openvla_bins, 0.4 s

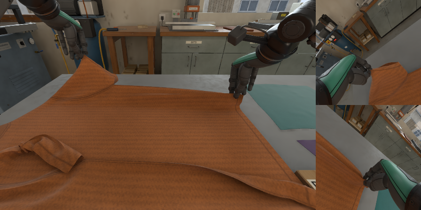R 237 -39 439, 0 84 55, 0 -55 84, 0, tips 15 37 125, 23 50 126, 3 51 127, -13 47 122, -28 49 109. L -254 -158 466, -1 82 58, 0 58 -82, 0, tips 16 -53 118, 24 -59 126, 5 -48 122, -12 -49 122, -28 -51 109. Base. Head 0 8. Camera 1066, 0 -83 -55

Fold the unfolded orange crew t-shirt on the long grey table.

129 129 118 128 128 128 0 128 128 128 128 128 128 128 128 128 128 128 128 128 128 128 128 131 91 124 129 127 0 128 128 128 128 128 128 128 128 128 128 128 128 128 128 128 128 128 128 128 128
